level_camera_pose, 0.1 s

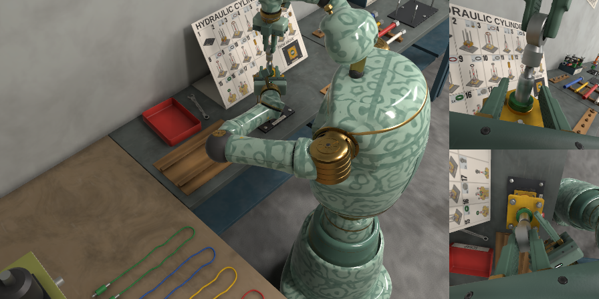R 123 957 1368, 1 100 0, 89 -1 -46, 16. L 123 1041 1355, 3 4 100, 100 0 -3, 44. Base. Camera 1271, -3 73 68, 100 4 0
R531739592501600500589499454016 L531760589503504600600500497044 B500500500

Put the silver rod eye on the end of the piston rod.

R531741592501600500589499454000 L531760592503504600600500497044
